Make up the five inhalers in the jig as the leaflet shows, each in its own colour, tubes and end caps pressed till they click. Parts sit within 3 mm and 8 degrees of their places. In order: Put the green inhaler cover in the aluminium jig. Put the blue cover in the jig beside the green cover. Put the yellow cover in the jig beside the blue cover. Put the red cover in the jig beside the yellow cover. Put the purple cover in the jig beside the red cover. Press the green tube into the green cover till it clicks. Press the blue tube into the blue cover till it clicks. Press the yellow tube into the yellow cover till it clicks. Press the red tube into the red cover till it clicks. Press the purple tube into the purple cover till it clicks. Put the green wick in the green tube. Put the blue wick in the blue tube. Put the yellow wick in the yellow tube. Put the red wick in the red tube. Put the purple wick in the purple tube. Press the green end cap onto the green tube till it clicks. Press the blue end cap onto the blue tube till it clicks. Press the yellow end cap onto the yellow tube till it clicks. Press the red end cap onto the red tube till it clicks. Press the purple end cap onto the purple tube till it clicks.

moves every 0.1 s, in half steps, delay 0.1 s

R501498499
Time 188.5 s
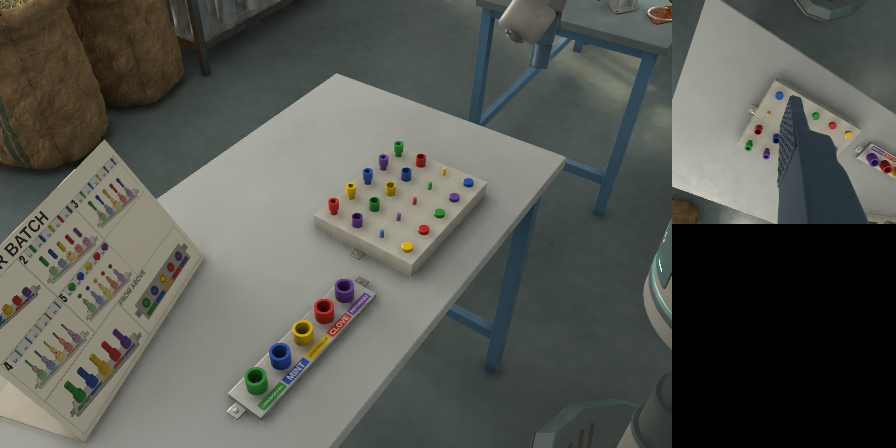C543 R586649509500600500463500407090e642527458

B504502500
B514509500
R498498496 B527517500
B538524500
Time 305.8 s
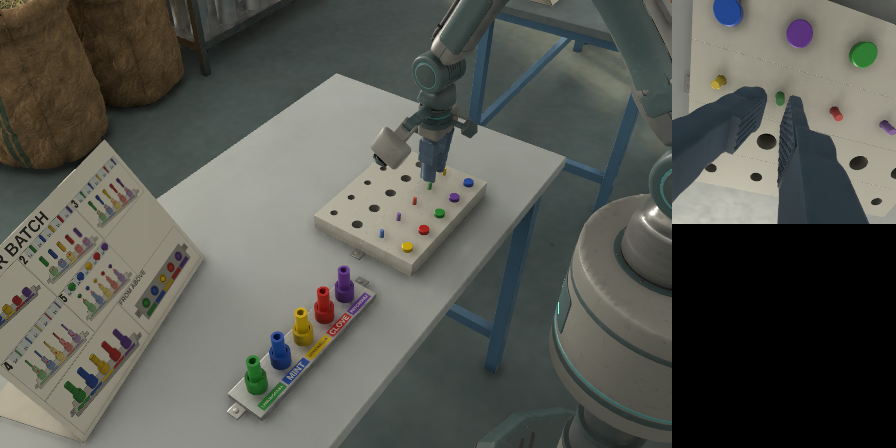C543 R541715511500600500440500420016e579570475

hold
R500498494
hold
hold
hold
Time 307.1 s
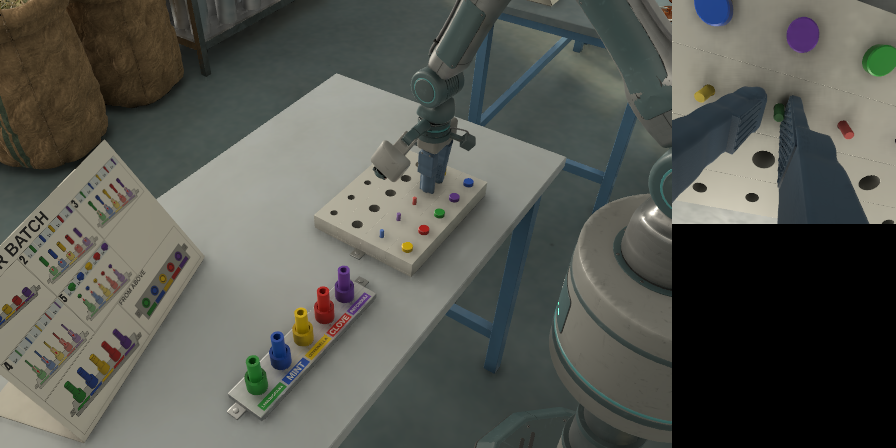C543 R541722511500600500440500420016e575575478

hold
R500498497500500500490
hold
hold
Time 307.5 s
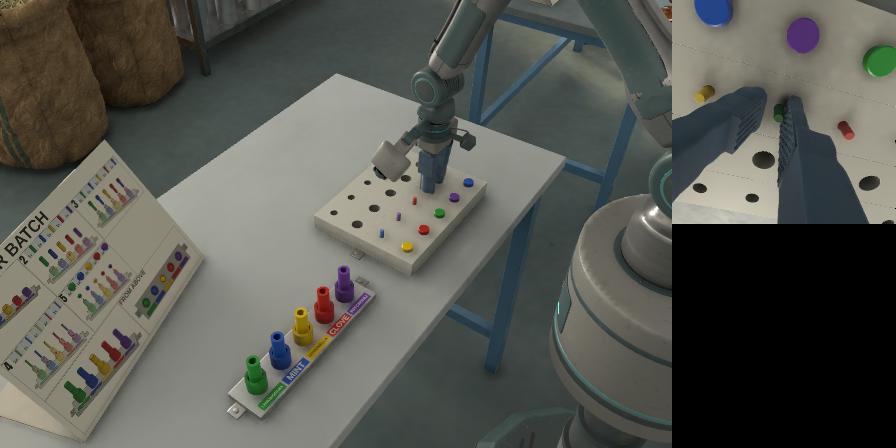C543 R541722511500600500440500420008e575575478

hold
hold
R501496499500500500497
hold
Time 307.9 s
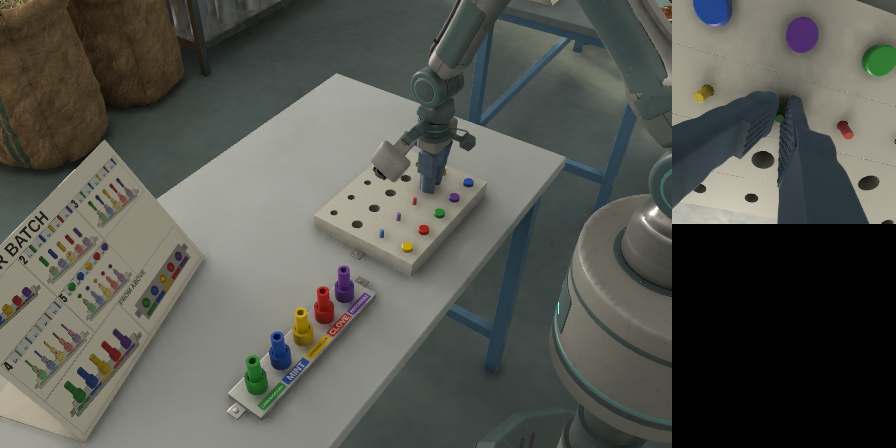C543 R541722510500600500440500420007e575575478

hold
hold
R503482500
R503464497
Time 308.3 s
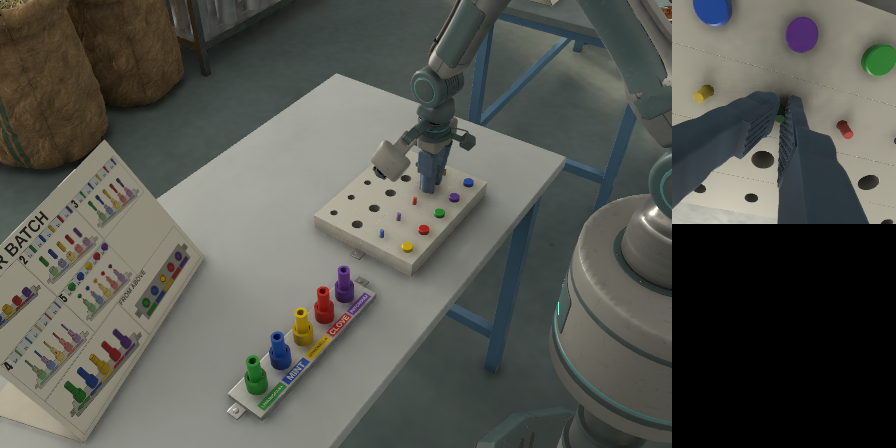C543 R541721511500600499440499420007e576574478

R503438497
R497420492
R484410474
R467416450
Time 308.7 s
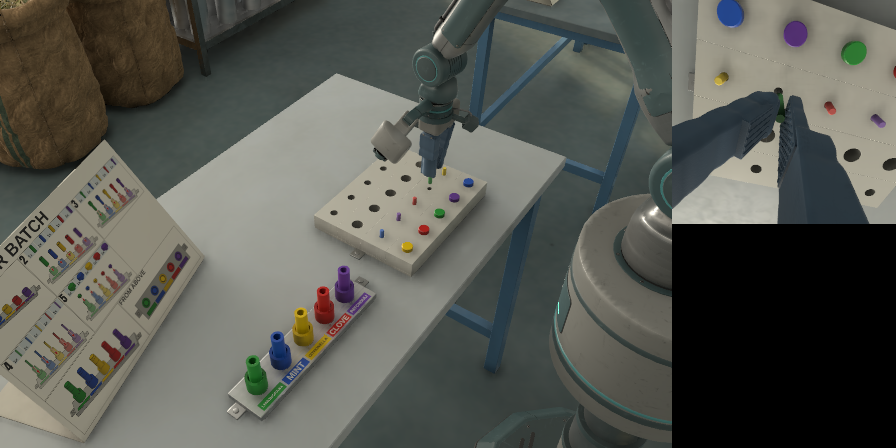C543 R541709510500600500440500420006e581568473

R451442426
R439470410
R434490404
R435496403499500501500
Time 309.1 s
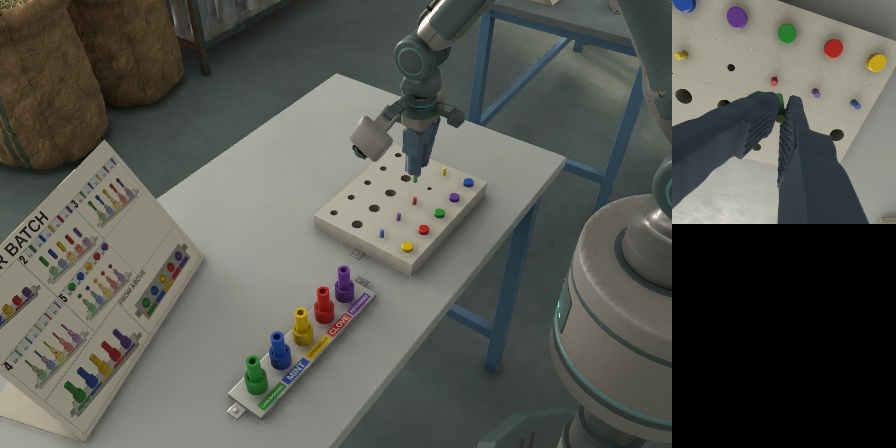C543 R528698491500600500440501420006e580561458

R436498404
R436498404497498503500
R435500403
R435500403
